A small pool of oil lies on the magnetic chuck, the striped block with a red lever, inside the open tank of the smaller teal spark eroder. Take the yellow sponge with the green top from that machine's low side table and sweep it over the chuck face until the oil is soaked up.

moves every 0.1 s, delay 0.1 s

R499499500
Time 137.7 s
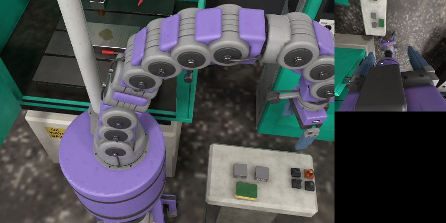C555 R584698375501600500513500401094e527615378

B497500503
R498498500 B487498510
B475496519
B464494528
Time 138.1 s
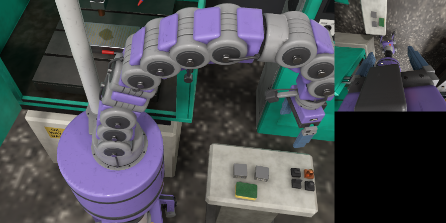C555 R581698377500600500515500401094e525615379

B454492535
B445490541
B440489546
B437489549
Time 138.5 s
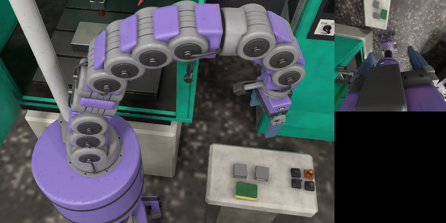C555 R561697384501600500525500403094e507614380

B436489549
B439489547
B444490543
B451491537
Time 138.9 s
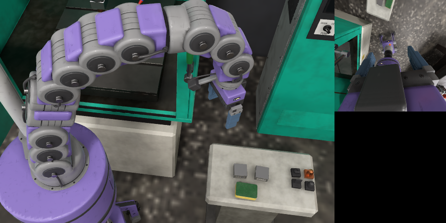C555 R534697391501600500539500408094e482615379

B461493530
B472496522
B484498512
hold
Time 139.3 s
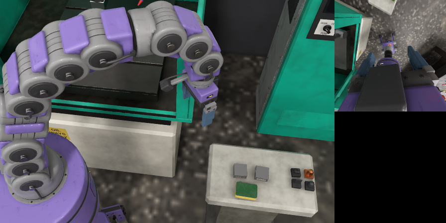C555 R519697392501600500547500411094e466615376

hold
hold
hold
hold
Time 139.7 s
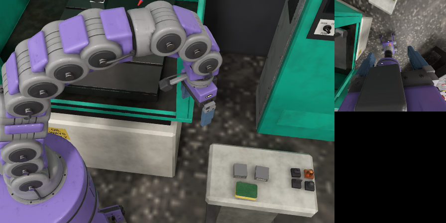C555 R519698392500600500547500412094e465615376

hold
hold
R499500499
R498504499e501506501
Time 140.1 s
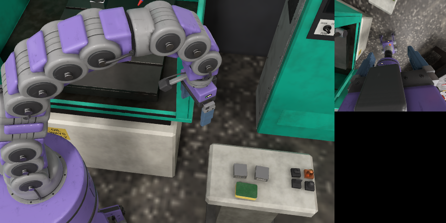C555 R519698392501600500547500412094e465615376

R498511500e501513501
R499517500e501519501
R499522499e502522501
R499524499e502523500
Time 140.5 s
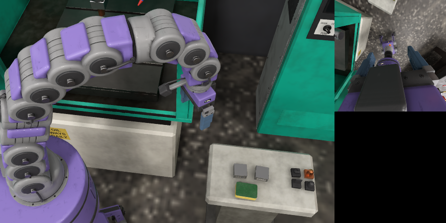C555 R519704392501600500547500412094e465619376

R498521499e502522500
R498520500e501522501
R499520500e501522501
R499520499e501521501
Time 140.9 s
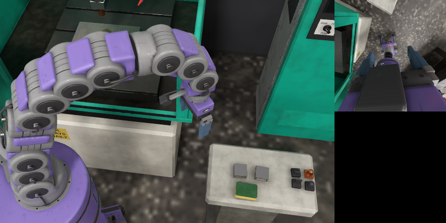C555 R519714392501600500547500412094e465629376

R499519499e501520500
R498517499e501520500
R499517500e501521501
R499519500e501522501
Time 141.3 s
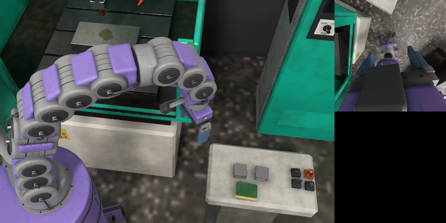C555 R519723392501600500547500412094e465638376

R499519500e501522501
R498518499e501521501
R498515499e500520500
R499509499e500514500
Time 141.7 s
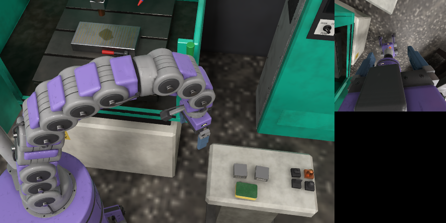C555 R519732392501600500547500412094e465647376

hold
hold
hold
R499500500
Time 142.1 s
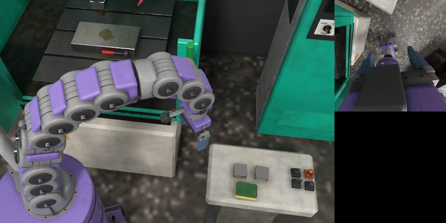C555 R519733392501600500547500412094e465650376

hold
R499504499501499499500
R500520495502497495500
R500537492503496491500
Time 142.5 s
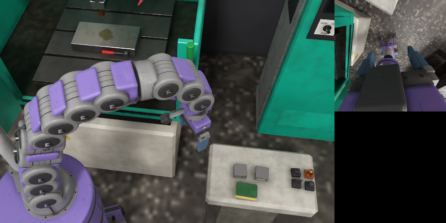C555 R519735392502600501548500412094e465650375

R502544492504495489500
R505547494505495489500
R509549497505496489500
R511549499505497489500
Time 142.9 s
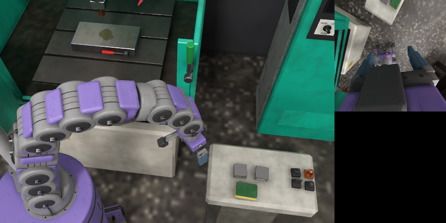C555 R521755389517598508553498415094e464656369

R514548502506498489500
R516547505506499489500
R518546507505500490500
R521543508505502490500
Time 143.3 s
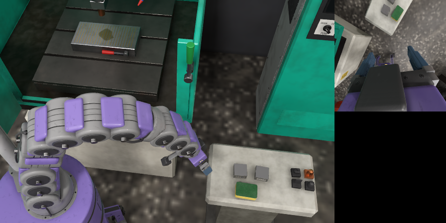C555 R528777390531594515555496416094e471669367

R522544509504503491500
R523543511504505491500
R523543513504506492500
R525541513504507493500
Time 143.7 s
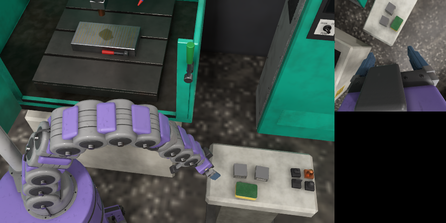C555 R538796395542589519549494413094e483685371

R525541512503508493500
R526540512503510494500
R527539513502511494500
R528539512502513495500
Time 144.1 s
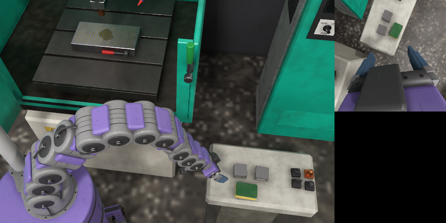C555 R550814400551584516537495407094e494703380

R526540510502515496500
R526538509502516495500
R521536509501515496500e509547530
R519532509502514497500e511541518
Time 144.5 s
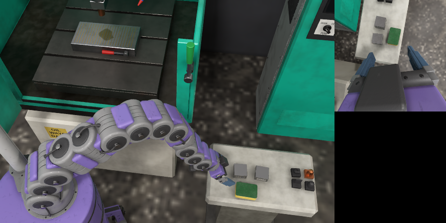C555 R562832405558581507516496401094e500722396

R517531506502515498500
R517546499502520499500
R515566488500525501500
R514555485500525501500
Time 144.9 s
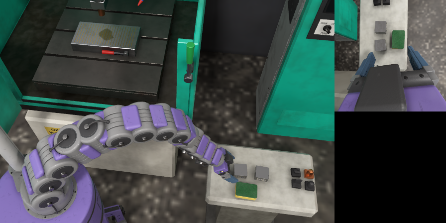C555 R569842409560580499498500400094e504734401

R508530492501517500500
R502511499
hold
hold
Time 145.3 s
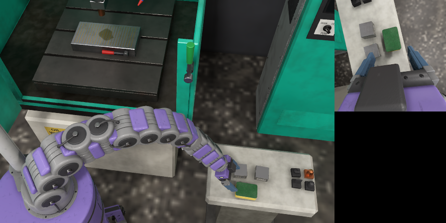C555 R572854406557581487478500402094e506750407

hold
hold
hold
R497499499
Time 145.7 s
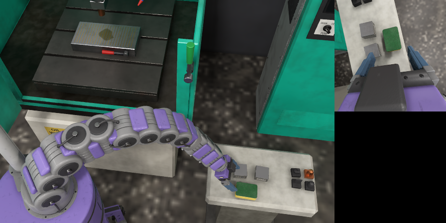C555 R572854406557581487479500402094e506750407

hold
hold
hold
R502512495500499500490
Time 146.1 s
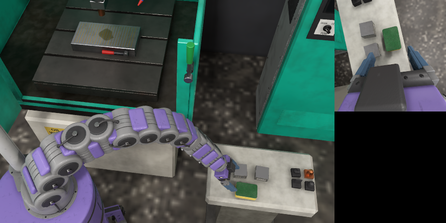C555 R572854406557581487479500402094e506750407

R508526491500497500500
R513532490
R517529491500498499500
R516524493
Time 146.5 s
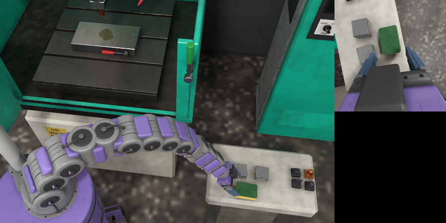C555 R575865403557581488481499402084e508760405

R516518495
R512514497
R510510498
R505507499
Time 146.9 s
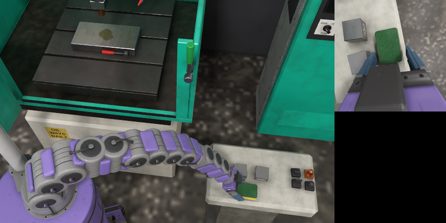C555 R581874401557582489482499402084e510772400

hold
hold
R499497500500500499464
hold
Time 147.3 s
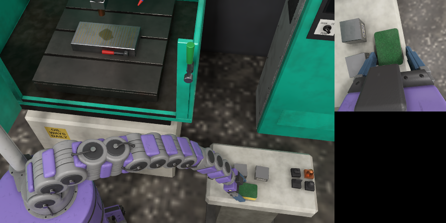C555 R582875401557581489482500402084e511775399

hold
hold
hold
hold
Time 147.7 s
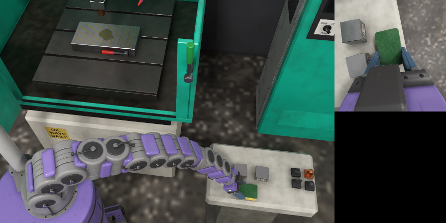C555 R582875401558581489482500402055e511775399

hold
hold
hold
hold
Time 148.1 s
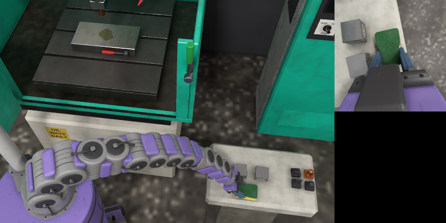C555 R582875401558581489482500402050e511775399

R496484499
R493469500
R488456502500498500500
R479454501500497502500
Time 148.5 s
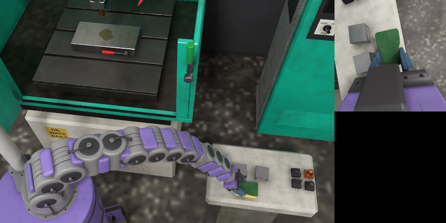C555 R581867401558581490483500402050e511768400

R471453503499494503500
R465454502499491504500
R461457503499489504500
R459460503498489504500
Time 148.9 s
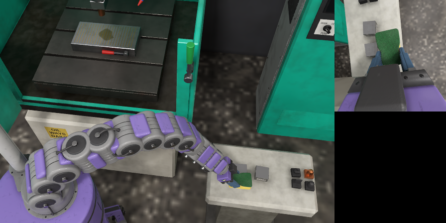C555 R570847404557582496494499400050e508744400

R458464502498490504500
R457467502498491504500
R454469505499491505500
R453469508499491504500
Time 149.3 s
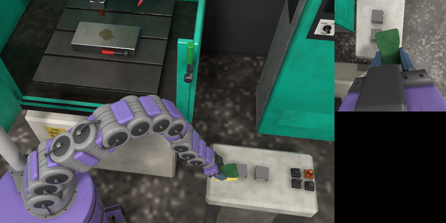C555 R553832406553585504510498401050e499724401

R454470508498491504500
R454471510498491504500
R454471511499491503500e474469498
R452473512499490504500
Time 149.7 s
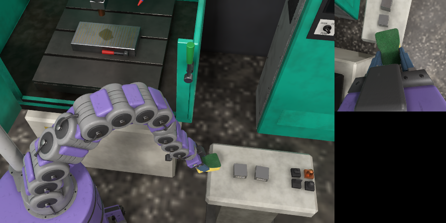C555 R533819410548587509524497403050e488707400

R453473513499490504500
R454474514499490503500
R453476515499490504500
R454475517499489504500
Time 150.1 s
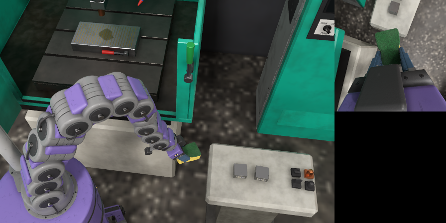C555 R513808416543589515538497408050e475695399

R453476519499489504500
R454476520499489504500
R456475523499488504500
R458475526499488504500
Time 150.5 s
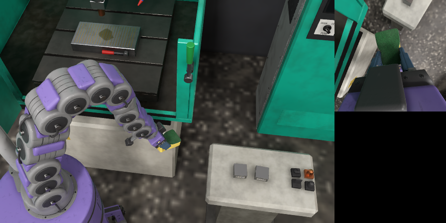C555 R493798425536591520553498415050e460683402

R461478529499488505500
R468479529499488504500
R480487519499491503500
R492494507
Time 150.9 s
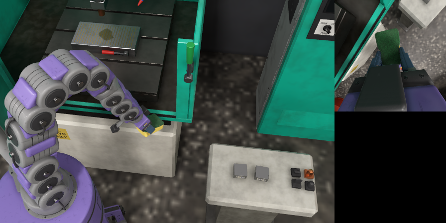C555 R478789437528593523567499425050e445674408

R499498500
hold
hold
hold
